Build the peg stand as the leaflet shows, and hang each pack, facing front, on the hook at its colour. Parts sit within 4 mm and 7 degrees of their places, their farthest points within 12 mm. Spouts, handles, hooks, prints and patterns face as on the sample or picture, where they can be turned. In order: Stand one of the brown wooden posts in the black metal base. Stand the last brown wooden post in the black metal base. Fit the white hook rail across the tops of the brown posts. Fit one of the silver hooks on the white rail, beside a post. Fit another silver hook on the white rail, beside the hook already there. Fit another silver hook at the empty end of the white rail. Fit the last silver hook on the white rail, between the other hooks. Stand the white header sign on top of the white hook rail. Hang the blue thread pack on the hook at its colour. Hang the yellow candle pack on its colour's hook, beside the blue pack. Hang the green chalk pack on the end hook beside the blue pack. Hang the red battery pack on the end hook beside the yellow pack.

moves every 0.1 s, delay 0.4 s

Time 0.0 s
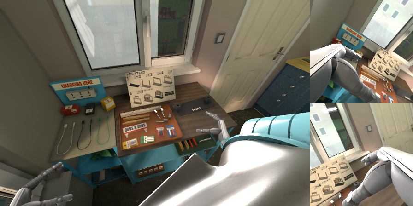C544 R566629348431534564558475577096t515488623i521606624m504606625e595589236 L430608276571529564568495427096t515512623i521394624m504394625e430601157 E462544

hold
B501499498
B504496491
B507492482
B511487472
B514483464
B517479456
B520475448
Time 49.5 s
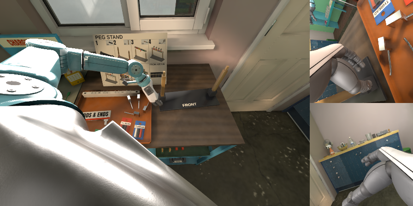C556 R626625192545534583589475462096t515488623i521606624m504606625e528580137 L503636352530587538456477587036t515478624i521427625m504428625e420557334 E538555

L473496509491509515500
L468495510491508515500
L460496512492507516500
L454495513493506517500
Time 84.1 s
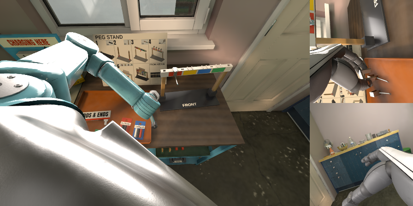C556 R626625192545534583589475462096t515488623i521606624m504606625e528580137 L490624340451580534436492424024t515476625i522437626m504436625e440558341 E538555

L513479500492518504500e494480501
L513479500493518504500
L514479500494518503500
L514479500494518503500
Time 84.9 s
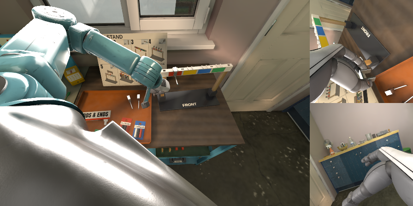C556 R626625192545534583589475462096t515488623i521606624m504606625e528579137 L500607340459583538410472466024t515476625i522437626m504436625e433541343 E538555

L513480501496519499500
L514481501497520498500
L514482502497520497500
L513482503497519496500e495492498
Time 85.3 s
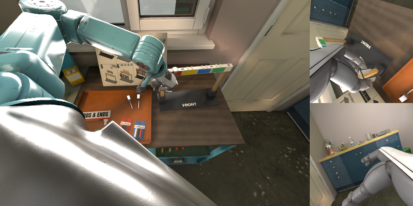C556 R626625192545534583589475462096t515488623i521606624m504606625e528579137 L507597340470586542405468497024t515476625i522437626m504436625e431536342 E538555

L513483504497519496500e498491498
L513484505498519496500
L513486506498519495500
L513489507498519495500
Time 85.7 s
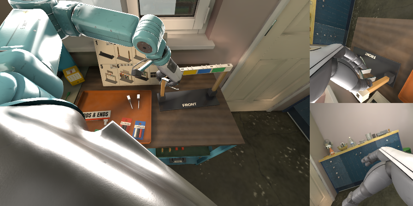C556 R626625192545534583589475462096t515488623i521606624m504606625e528579137 L513589341485588544408471525024t515476625i522437626m504436625e429533342 E538555

L513489509498519494500
L514490510499519494500
L514491511500519494500
L514492512500519493500m500508497
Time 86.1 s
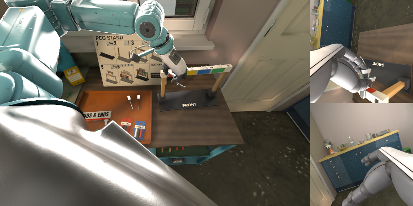C556 R626626192545534583589475462096t515488623i521606624m504606625e528580138 L519584343503590543416479550024t515476625i522437626m504436625e429531341 E538555

L513495514500519493500
L513496515500518493500
L514497515500518492500
L514499516500518492500
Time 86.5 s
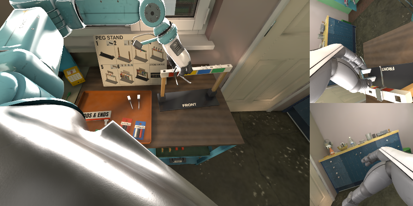C556 R626626192545534583589475462096t515488623i521606624m504606625e528580137 L526580347521590538432486572024t515476625i522437626m504436625e430532342 E538555

L514501517500518492500
L514503517500518492500
L513506517500518492500
L512508517500518492500
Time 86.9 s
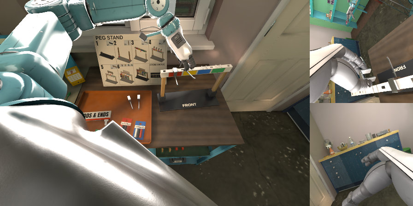C556 R626626192545534583589475462096t515488623i521606624m504606625e528580137 L532578352538588530449493586024t515476625i522437626m504437625e435535343 E538555

L510511514500515493500e527509503
L507513510500512495500e521507501
L503509505e512504501
L501503501501502500500
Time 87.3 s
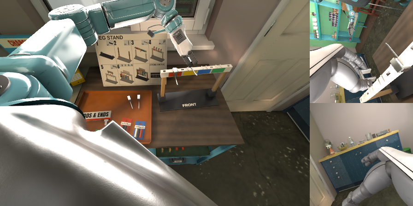C556 R626626192545534583589475462096t515488623i521606624m504606625e528580137 L539579359556582515475499597024t515476625i522437626m504437625e445540345 E538555

hold
L500500500
L500500501500500500500
hold
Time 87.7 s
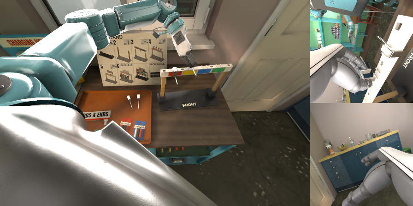C556 R626625192545534583589475462096t515488623i521606624m504606625e528580137 L541582362562578506489500599024t515476625i522437626m504437625e453543345 E538555

L500500500
L500502499
L500504500499499499500
L499505500498499499500
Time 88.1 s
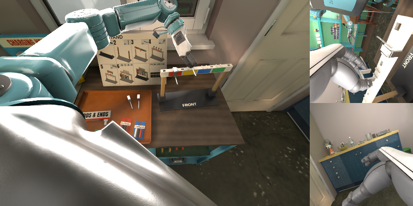C556 R626625192545534583589475462096t515488623i521606624m504606625e528580137 L541583362562578507490500599024t515476625i522437626m504437625e454543345 E538555

L499506500498499499500
L499506500
L500506500
L500506500
